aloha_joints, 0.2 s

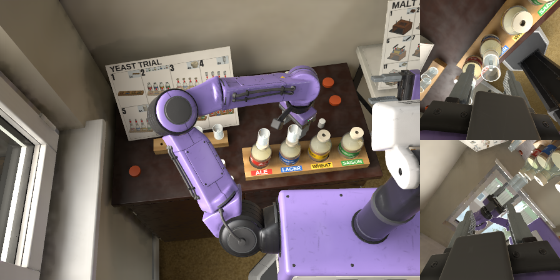R joints 123 52 26 99 59 -79 16, 491 -145 274, -1 100 0, -57 -1 -82, 57. L joints 133 33 57 119 -37 -82 39, 402 90 239, 1 0 -100, -81 -58 -1, 53. Torso joints 746. Base. Camera -134 226 1193, 46 10 -88, 1 -99 -11
[2.325, 0.567, 0.996, 2.077, -0.652, -1.424, 0.688, 0.56, 2.152, 0.901, 0.462, 1.734, 1.035, -1.376, 0.284, 0.60, 0.746, 0.000, 0.000, 0.000]

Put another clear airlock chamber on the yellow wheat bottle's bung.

[2.358, 0.634, 0.979, 2.023, -0.593, -1.511, 0.691, 0.59, 2.149, 0.896, 0.465, 1.731, 1.037, -1.374, 0.284, 0.60, 0.746, 0.000, 0.000, 0.000]
